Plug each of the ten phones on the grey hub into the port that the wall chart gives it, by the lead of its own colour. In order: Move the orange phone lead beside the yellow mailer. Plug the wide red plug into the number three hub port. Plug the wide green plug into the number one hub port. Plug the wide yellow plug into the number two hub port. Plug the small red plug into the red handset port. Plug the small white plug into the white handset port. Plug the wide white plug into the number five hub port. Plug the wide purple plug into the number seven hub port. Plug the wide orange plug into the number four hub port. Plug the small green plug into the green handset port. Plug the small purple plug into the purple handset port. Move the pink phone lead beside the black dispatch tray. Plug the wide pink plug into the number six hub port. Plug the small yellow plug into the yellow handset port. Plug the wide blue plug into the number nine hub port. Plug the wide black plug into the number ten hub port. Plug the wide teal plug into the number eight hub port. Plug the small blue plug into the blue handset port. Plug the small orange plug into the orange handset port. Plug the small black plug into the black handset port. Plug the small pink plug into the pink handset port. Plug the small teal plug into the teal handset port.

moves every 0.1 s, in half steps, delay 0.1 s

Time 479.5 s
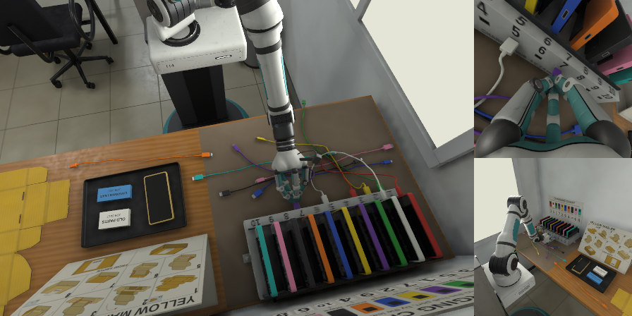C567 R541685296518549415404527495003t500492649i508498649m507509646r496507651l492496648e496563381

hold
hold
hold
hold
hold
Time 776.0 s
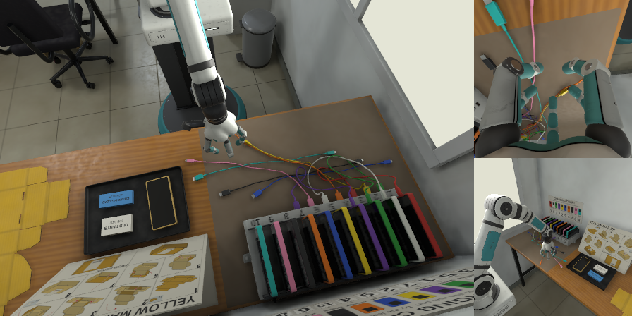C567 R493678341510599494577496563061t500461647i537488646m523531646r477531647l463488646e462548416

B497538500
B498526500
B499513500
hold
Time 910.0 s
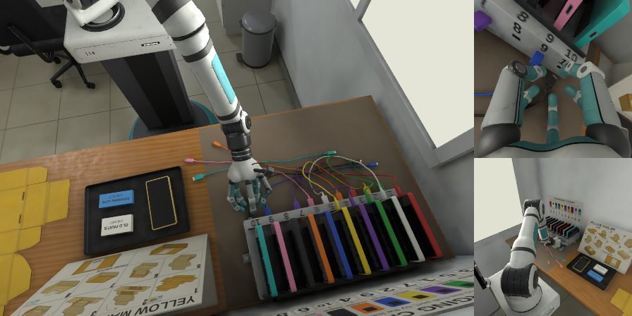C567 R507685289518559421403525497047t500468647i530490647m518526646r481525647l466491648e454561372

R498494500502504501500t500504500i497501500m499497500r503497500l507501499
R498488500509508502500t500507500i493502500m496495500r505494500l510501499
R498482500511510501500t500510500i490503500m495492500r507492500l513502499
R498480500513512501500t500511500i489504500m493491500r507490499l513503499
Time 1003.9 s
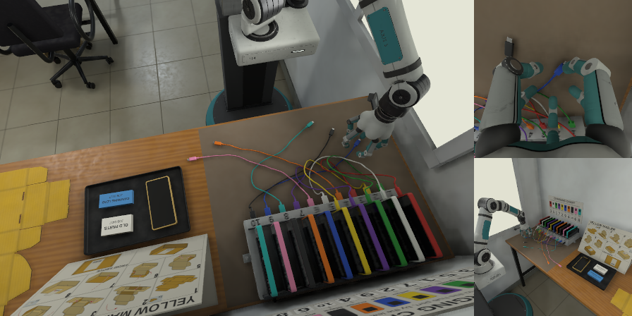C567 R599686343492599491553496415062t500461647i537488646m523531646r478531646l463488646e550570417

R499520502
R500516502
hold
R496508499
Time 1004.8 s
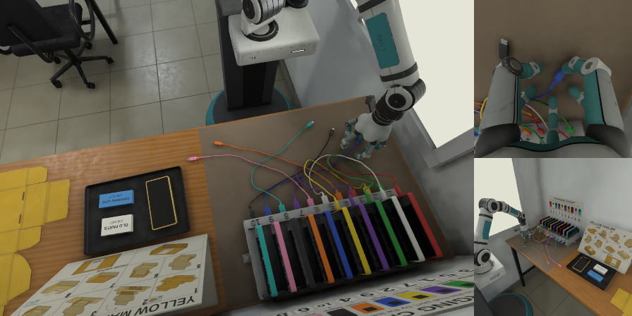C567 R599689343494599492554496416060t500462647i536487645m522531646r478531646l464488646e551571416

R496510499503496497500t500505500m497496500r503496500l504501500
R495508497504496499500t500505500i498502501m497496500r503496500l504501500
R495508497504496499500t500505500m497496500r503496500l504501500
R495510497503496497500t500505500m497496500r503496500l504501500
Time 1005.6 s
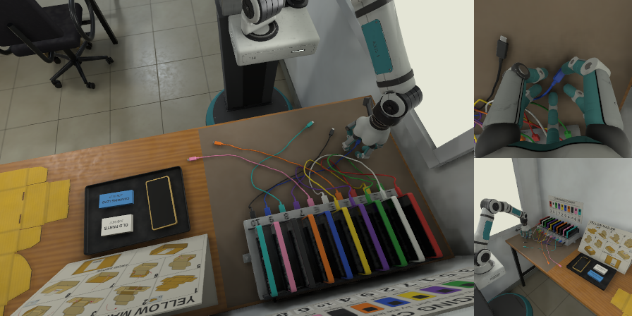C567 R600690342501600499559499419037t500474647i536487645m516522647r485522647l473491646e550573413

R496508499500498500500t500505500i502500501m497496500r503496500l504502500
R496508499t500505500m497496500r503496500l504502500
Rt500505500m497496500r503496500l504502500
R496508501499500502500t500505500i502500501m497496500r503496500l504501500
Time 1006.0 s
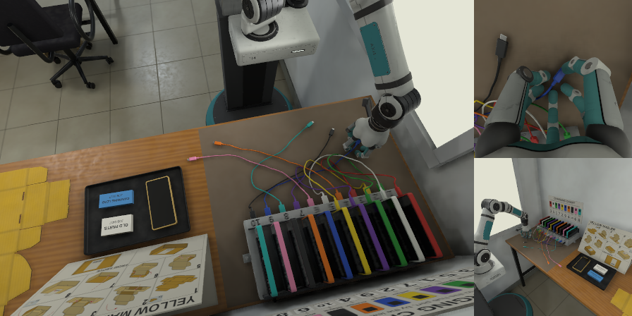C567 R600690342502600501560499420025t500480647i536487645m512517647r488517647l477493646e550573412

Rt500505500i503500501m497496500r503496500l505501500
Rt500505500m497496500r503495500l505501500
Rt500505500m497496500r503495500l505501500
Rt500505500i503500502m497495500r503495500l505502500
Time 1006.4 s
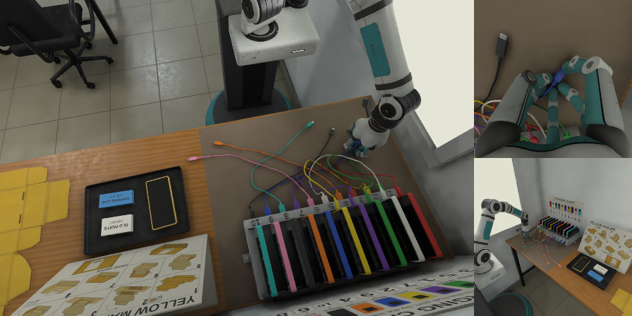C567 R600690342501600501560500420014t500486647i537487645m509513647r491513647l482494647e550573412

Rt500505500m497495500r504495500l505502500
Rt500506500i503500502m497495500r504495500l505502500
Rt500501499m496495499r505494501l505502500
Rm494494501r505494501l506502499
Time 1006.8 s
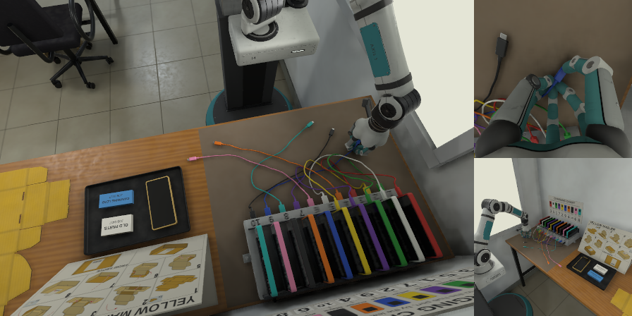C567 R600690342501600500560499420004t500491648i539486646m508508648r494508648l487496647e550573412

Rt500499499m494494500r505494499l507502499
Rm492493499l508503500
Rm495497499r503498499l510504500
Rt500503498i496502499m494495496r506495497l509504496
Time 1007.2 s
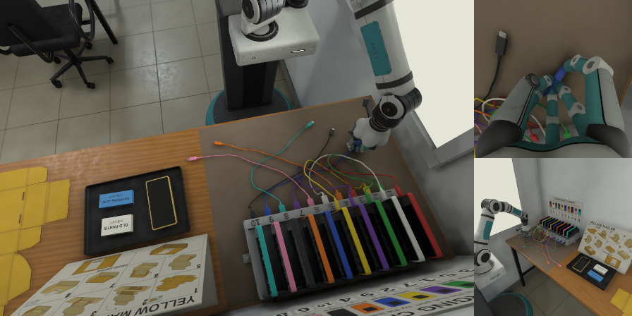C567 R600690341501600499560499420001t500489647i541486647m506505650r494504650l487495650e550573413

Rt500507496i491504498m490490493r509489493l512505491
Rt500510494i486505496m486485489r512483489l515505487
hold
Rm487488491
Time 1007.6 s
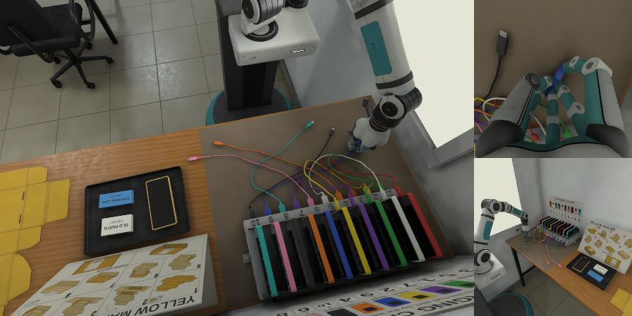C567 R600690341501600499560499420000t500491646i537488646m506502649r495505650l490496649e550573413

Rt500508496l515506490
hold
Ri491503498
hold
hold
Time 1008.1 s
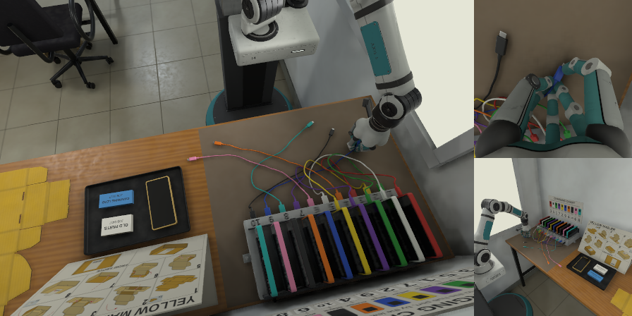C567 R600690341501600500560499420000t500491646i536489645m505502650r495505650l490496648e550573413

R495510505
R495508505
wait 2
R495504505
R495494505507500496500
R495484503513500493500
R496474499514500490500t500507497i494502498m489491493r510487492l513505492
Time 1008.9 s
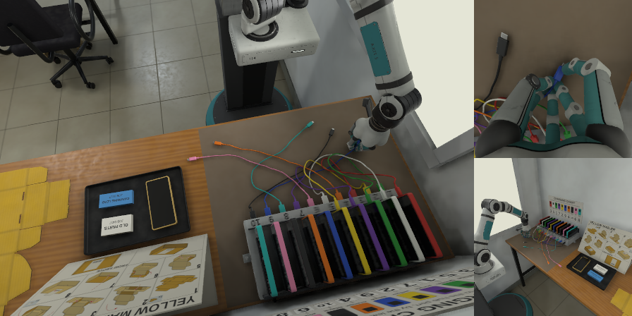C567 R599689342502600502560500420000t500491646i535488646m506502650r495505650l490496648e549573412

R496470499516500490500t500505497i496502499m490492494r509489493l512505493
R496470499516500490500t500506497r509488493
R496472499514500490500
R498482500509500494500i495502498
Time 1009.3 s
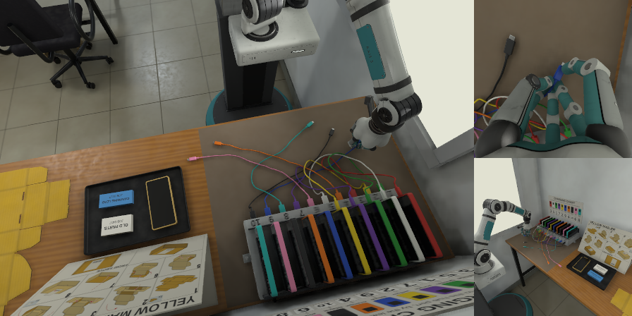C567 R599684342509599513560505420000t500491646i535488646m506502650r496505650l490496648e547573410

hold
hold
hold
R484500518
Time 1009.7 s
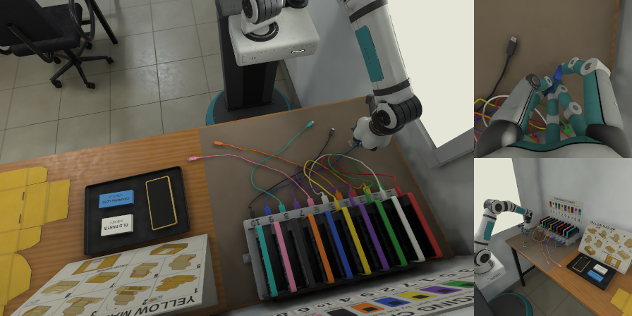C567 R599682342512598517560507420000t500491646i535488646m506501649r496505650l489496648e546573410

R472502536500498498500
R465500544
R463500544500496500500
R463498542
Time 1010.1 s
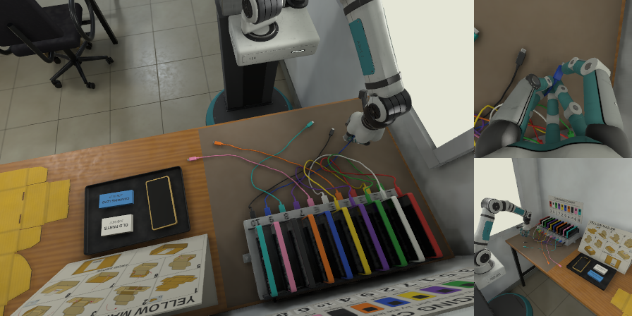C567 R595682348513598517561506421000t500491646i535488646m506501649r496505650l489496648e543569414

R463496542
R461492541500498500500
R459492541500496500500
R458492539
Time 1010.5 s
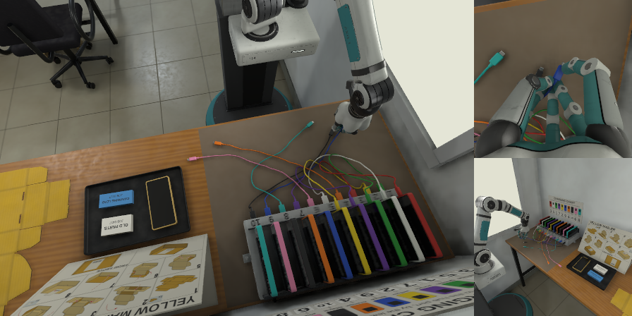C567 R586682358512598517563506422000t500491646i535488646m506501649r496505650l489496648e537563423

R457494535500498502500
R455496536500496502500
R455496536
R458496531500498500500
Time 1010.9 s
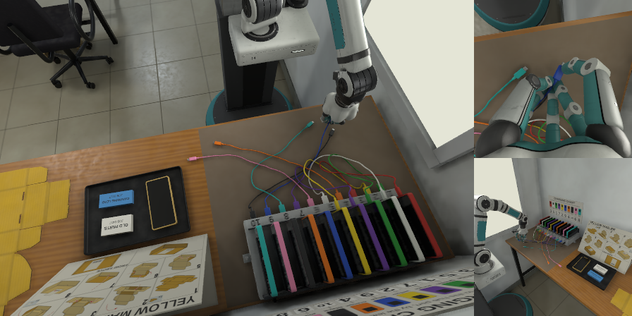C567 R578681365511598517564506424000t500491646i535488646m506501649r496505650l489496648e533560428

R461498524500498500500
R466498521
R471498517
R482498511
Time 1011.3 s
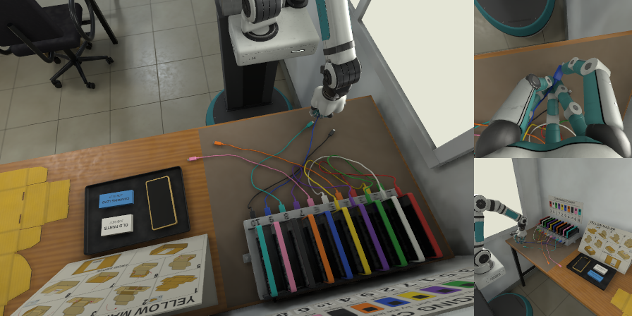C567 R570681370511598517565506424000t500491646i535488646m506501649r496505650l489496648e529557433

hold
hold
hold
hold
R483500516500494500500
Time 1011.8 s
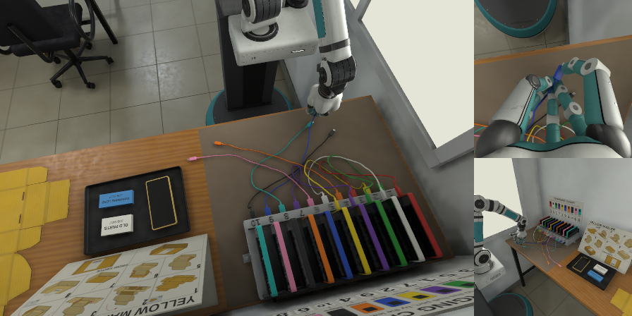C567 R568681371511598517565506424000t500491646i535488646m506501649r496505650l489496648e528557434

R468502530500490500500
R462502536500490500500
R461502532500488500500
R460502528500488500500
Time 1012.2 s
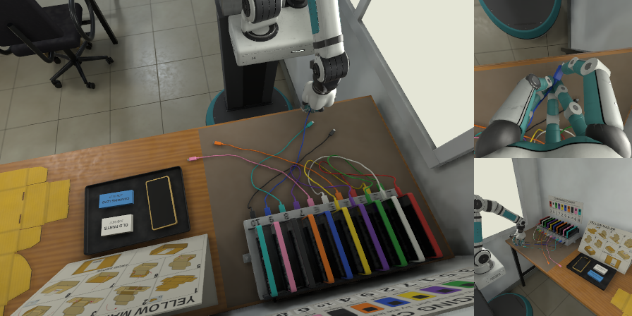C567 R563681377510598518569506428000t500491646i535488646m506501649r496505650l489496648e526555438

R459502527500490500500
R466502521500492500500
R475502514
R485502508
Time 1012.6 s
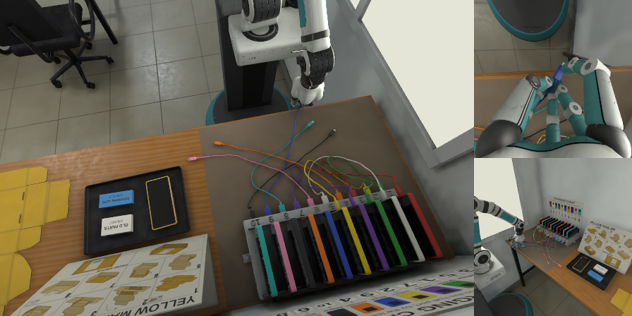C567 R554682382509598519575506434000t500491646i535488646m506501649r496505650l489496648e523554444

hold
R498498500
hold
hold
R495494497501506498500
